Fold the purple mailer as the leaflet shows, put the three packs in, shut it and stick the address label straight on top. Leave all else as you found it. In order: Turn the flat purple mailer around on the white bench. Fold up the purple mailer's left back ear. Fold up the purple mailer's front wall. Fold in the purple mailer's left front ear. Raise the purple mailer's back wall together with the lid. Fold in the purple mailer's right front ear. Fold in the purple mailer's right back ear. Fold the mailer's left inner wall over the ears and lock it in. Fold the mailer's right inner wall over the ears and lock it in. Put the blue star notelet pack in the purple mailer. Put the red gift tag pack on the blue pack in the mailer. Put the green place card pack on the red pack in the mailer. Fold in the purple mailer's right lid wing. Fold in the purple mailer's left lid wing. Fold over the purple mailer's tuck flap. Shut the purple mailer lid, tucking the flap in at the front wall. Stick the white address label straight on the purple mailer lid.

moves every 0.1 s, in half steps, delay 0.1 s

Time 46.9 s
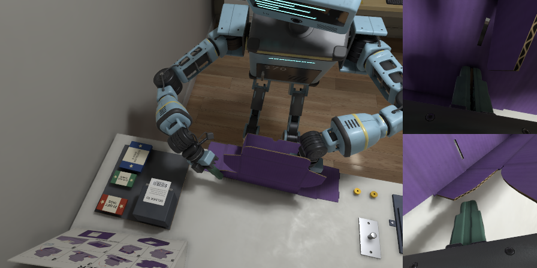C557 R498741358560574468564432464000e446707450 L569751358497599490597500476003e644677381

R535506556471498513500
R548504547469496514500
R564504531475496516500
R577504516480498518500
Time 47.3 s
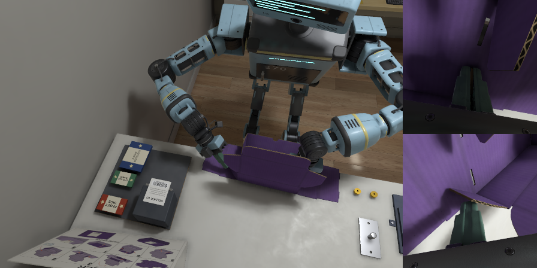C557 R505743370552571453572434479000e439708463 L569751358497599490597500475003e644677381

R579504491488500520500
R572504470496504522500
R557502454501508520500
R540502444503512514500
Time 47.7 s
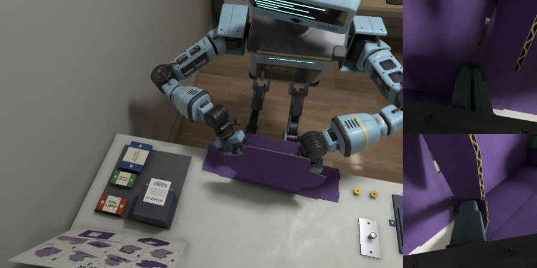C557 R520743370541573446581444485000e444710454 L569751358497599490597500475003e644677381

R524504448503510510500
R513504461503506505500
R507502478502504504500
R501500493
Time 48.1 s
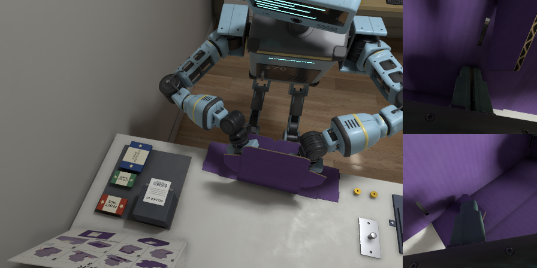C557 R527743360531577445584451478000e453710442 L569751358497599490597500476003e644677381

R494500510499498498500
R485500526497494495500
R468494547497490490500e453492560
R454482559496488484500e440484582
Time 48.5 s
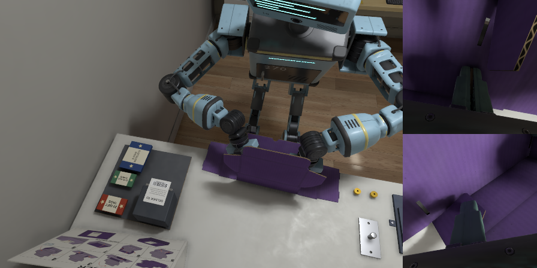C557 R526743362532577445584450479000e451710444 L569751358497599490597500476003e644677381

R445458550497490481500
R447440533499492485500
R464442522499498498500
R486460521501504515519
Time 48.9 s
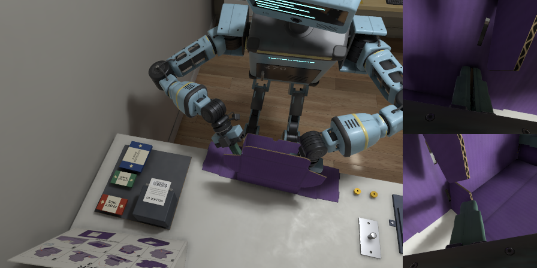C557 R515735373545571445579440487000e440705460 L569751358497599490597500476003e644677381

R503486523503506526500
R512502523502508533530
R514510522501508536500
R513510520503510535513
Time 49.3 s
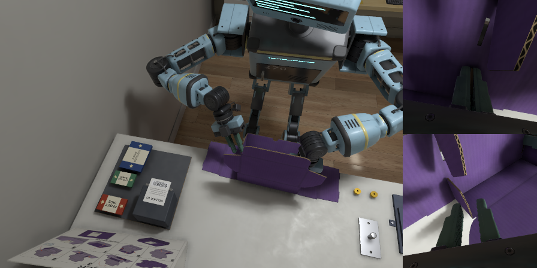C557 R515730378530577444587454483027e440701458 L569751358497599490597500476003e644677381

R513510520503510535500
R513514520503508535500
R511528517503506535500
R508540511505504534500
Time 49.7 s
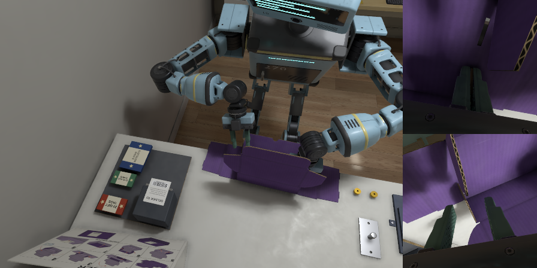C557 R518732383505583444595478476040e446699447 L569751358497599490597500476003e644677381

R507542505505502527500
R504536500505502518500e523500472
R502524499503502510500e512498484
R499510498502500504500e504500495
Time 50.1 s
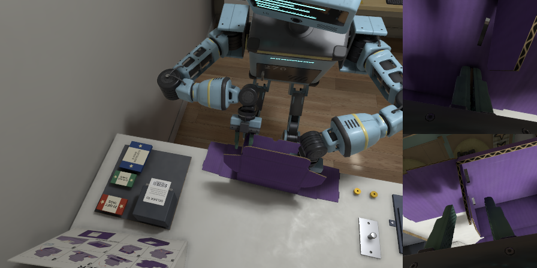C557 R519739385487584447597498474040e453700438 L569751358497599490597500476003e644677381

hold
hold
R501514493
R501526486500502500496
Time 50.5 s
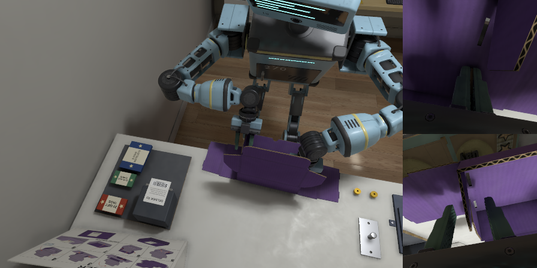C557 R519741385486584447596500474040e454700438 L569751358497599490597500476003e644677381

R498534476
R496536468500502500490
R492528459
R490518456500502500492
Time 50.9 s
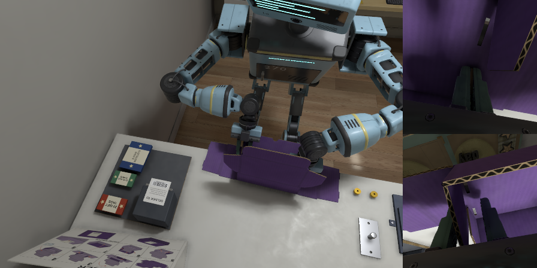C557 R519747380485584447596500472030e455703437 L569751358497599490597500476003e644677381

R489512458
R491516466
R494516476
R497518486
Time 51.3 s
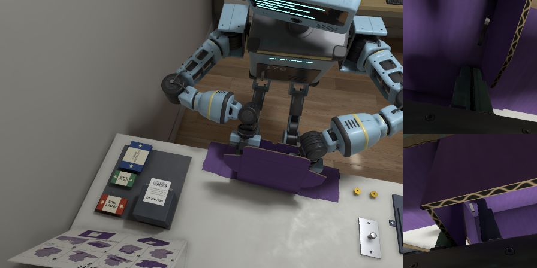C557 R516749372485584448596500472022e456703436 L569751358497599490597500476003e644677381

hold
R500512500500500500478
hold
R500510500
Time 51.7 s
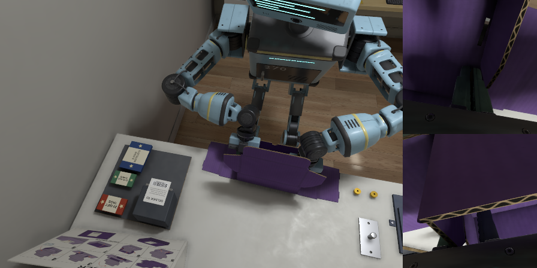C557 R516750371485584448596499472012e457704436 L569751358497599490597500476003e644677381

hold
hold
R504516498
R504518498
R504520498
R504524498
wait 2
R504524498497494499500 L502524504
R503524496497492499500 L504524507504496498500
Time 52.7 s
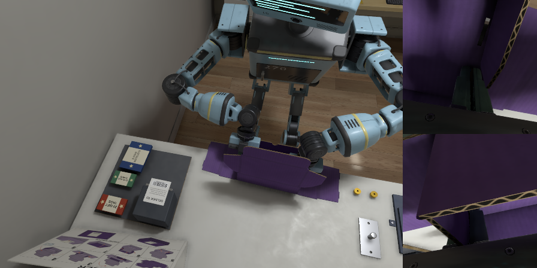C557 R516750371484584449596501470003e457704436 L569751358497599490597500476003e644677381

R503524496496490497500 L506524511504492498500
R503524494496488497500 L506524515504490498500
R503524494496488497500 L506524515504492498500
L505524513504492498500
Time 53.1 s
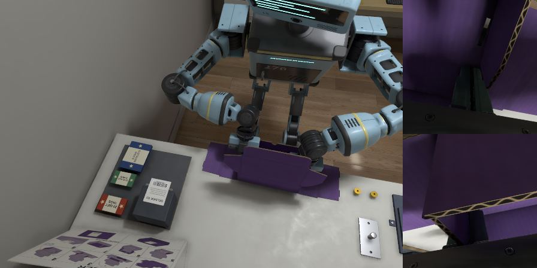C557 R516750371486584448597501474003e456703436 L570751359497599490598500479003e644677381

L503524510
R503524496499494498500
hold
hold
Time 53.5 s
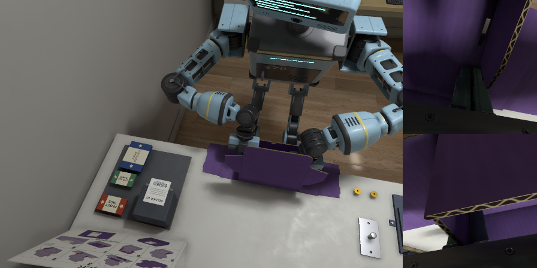C557 R516750371487584448597501477003e456703437 L571751360498599490598500482003e645677381

L501518506504498498514
L501510506504498498524
L501492506
L497474506499500503500
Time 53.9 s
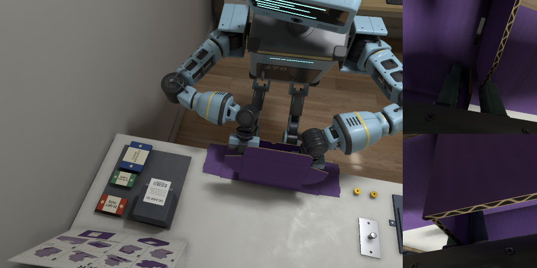C557 R516750371487584448598501478003e456703437 L572751361499600490598499482026e645677382

L506452506487502509500
L513444511476504515500
L515440515469504519500e559456521
L517444516470502521493
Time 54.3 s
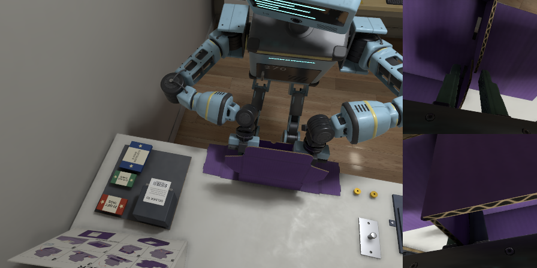C557 R516750371488584447598500479003e455703437 L573740364491597478598505480027e652671383

L532456512479500525500
L549468510489500531479
L565484506498498535500
L571496505506498537500
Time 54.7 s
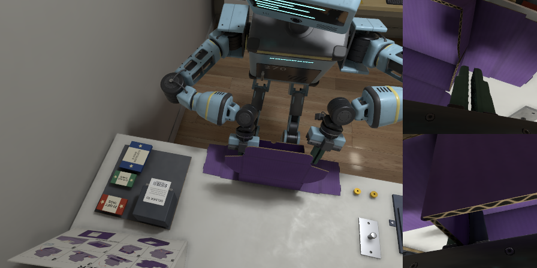C557 R516750371488584447598500479003e455703437 L581731367472589466595522478000e670668390

L573504504511498537500
L573510501510498535500
L578524501508498536500
L579540503508500536500
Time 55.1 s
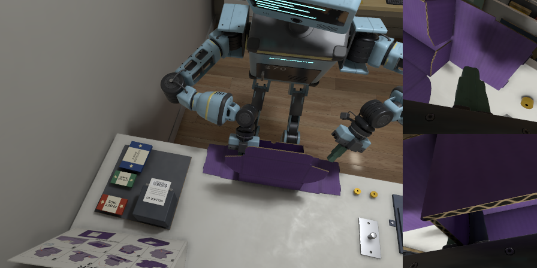C557 R516750371488584447598500479003e455703437 L597732368449580470586548482000e696679406

L577554504507502535500
L572562502506502533500
L556566499503500528500
L538566498502500521500
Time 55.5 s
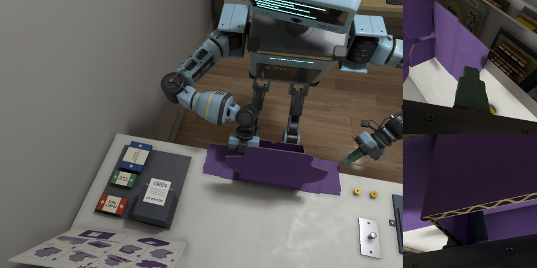C557 R516750371488584447598500479003e455703437 L613743369430566474571569484000e711688427

L510566497499500512500
L484562495
R499524498499500498500 L459538499500502500500e477500453
L448510505502502499500
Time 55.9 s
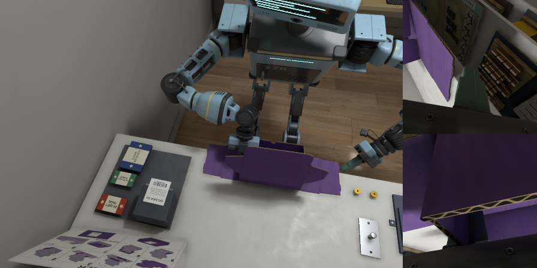C557 R516750371488584447598500479003e455703437 L614756368425560474565574485000e712692428

L458474502501502497500
L473452501503504496500
R501524497 L475438500504506495500
L473436496506506494500
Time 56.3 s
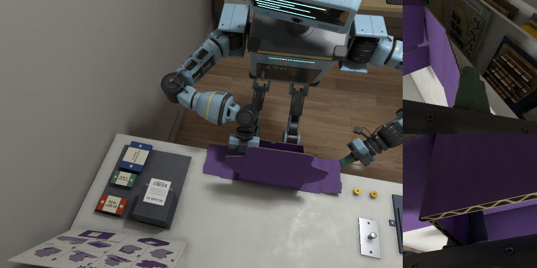C557 R516750371488584447598501478003e455703437 L607750370425562476566573484000e709690422

L470438495506506494500
L468442495505506493513
L460448490505508493500e474470460
L455458483508510494500
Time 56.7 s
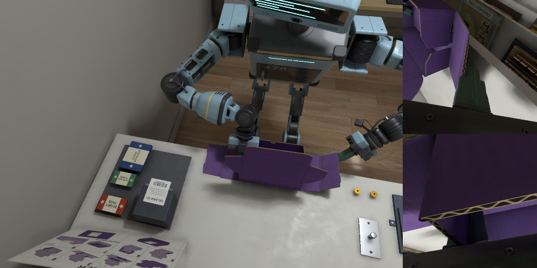C557 R516750371488584447598500478003e455703437 L601736369427566482569571484005e707686419

L466476487507508496500
L483492493
hold
hold
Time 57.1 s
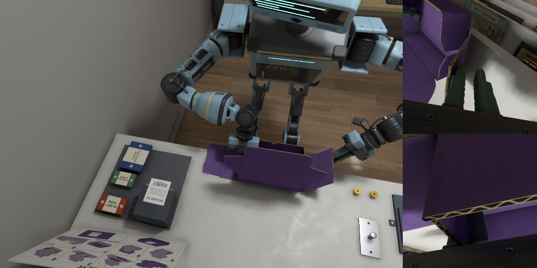C557 R516750371488584447597500477003e456703437 L596732368428569488570570483013e702682412

hold
hold
L473494492507506505520
L446488488514512509533
L431494490515514508500
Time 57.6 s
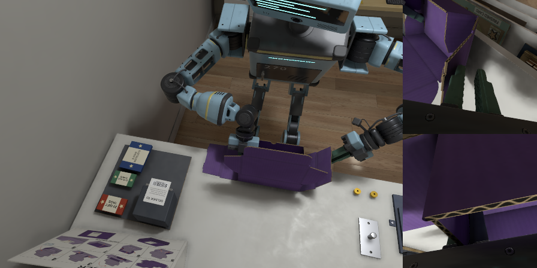C557 R516750371488584447597500478003e455703437 L592731367426567492567572484022e700682410

L429504495514512506525
L436512500510510493500e438490447
L442518502503508480500e431470448
L449522502499506473500e428462455
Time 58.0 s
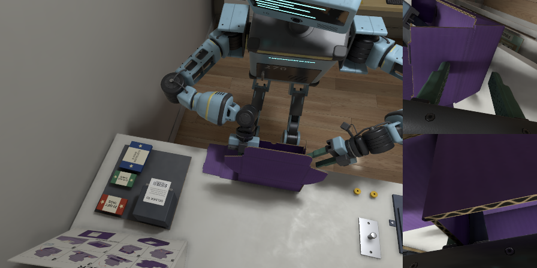C557 R516750371487584447597501478003e456703437 L578732367428569505567572484054e689682399

L458524502497502470500e427456462
L470522498495500466500
L478522498495502466500
L486520499495502466500
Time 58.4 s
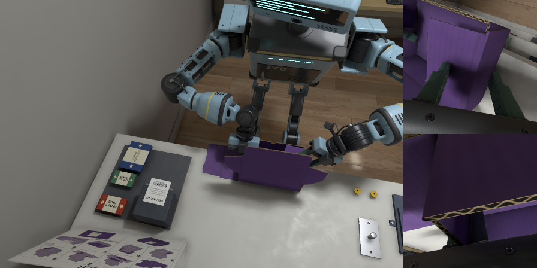C557 R516750371487584447597501478003e455703437 L571736368445583505581555480054e674673391

L492520498494500467500
L493522499494500467500
L495524498495500466495
L496524497495500466500e429470490
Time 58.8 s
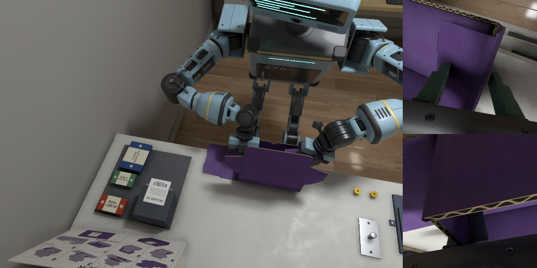C557 R516750371487584447597501478003e456703437 L569739369466594502591534478054e661666387

L498526496493500465492
L501530497494500467500
L501538497493500470490
L504544495495500478500
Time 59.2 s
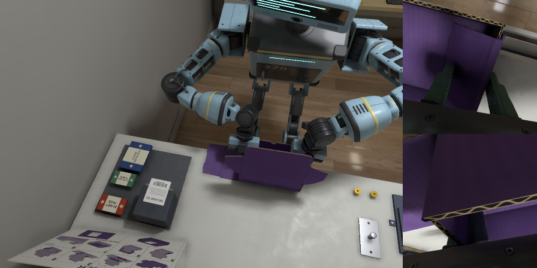C557 R516750371487584447597501478003e456703437 L569742368490599497597509477039e646660386

L503548496498500488495
L505540497500500496497
L508526498502500499488
L513516495
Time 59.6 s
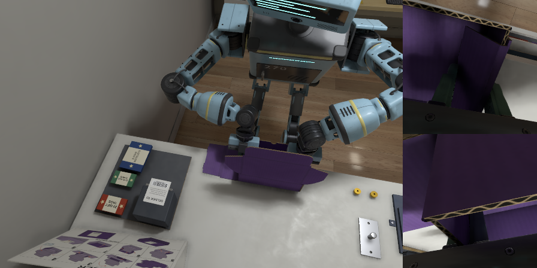C557 R516750371487584447597501478003e456703437 L570748368499600495597499477033e639660385

L515508494501500502468
L511506494
L505504497
hold
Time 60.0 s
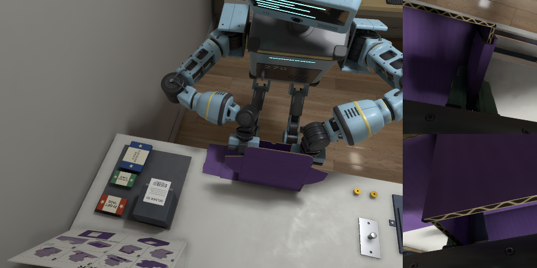C557 R516750371487584447598501478003e456703437 L573748368498600495597501477009e642661385

hold
hold
hold
hold
L499508498
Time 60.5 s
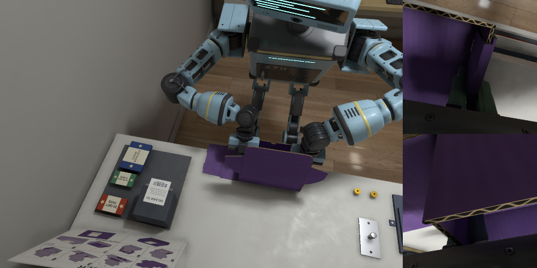C557 R516750371487584447598501478003e456703437 L573748368498600495597500477009e642661385

L499512498
L499518498
L499524498
L501530497
L501532497
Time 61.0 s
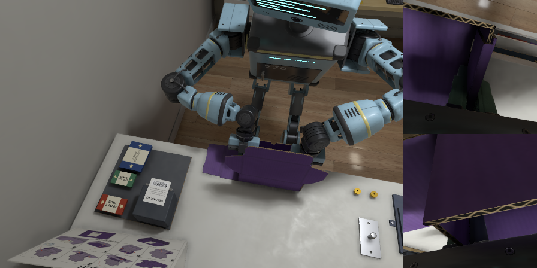C557 R516750371487584447598501478003e456703437 L573748368499600495597500477009e642661385

L501534497
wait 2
L501536497
L501540497
L501544497e488514495
L501546497
hold
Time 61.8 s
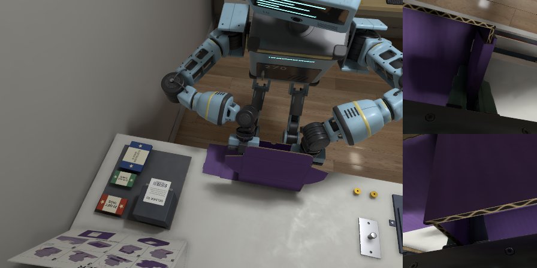C557 R516750371487584448598501478003e456703437 L573748368499600495597500477009e642661385

hold
L501544497500500500505
hold
L499538498
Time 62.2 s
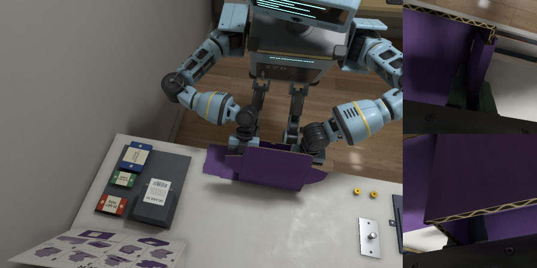C557 R516750371488584448598501478003e456703437 L573749367499600495597500477009e642661385

L499534498
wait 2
L499518498502500499506
L499504498500500500510
L501500497500500500506
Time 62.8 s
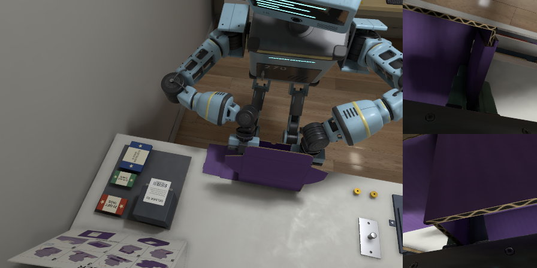C557 R516750371488584448598501478003e456703437 L573750368498600494597500477016e642661385

L502496495
L501496488492500502500
L498496483484500504500
L498494479475500504500e507488505
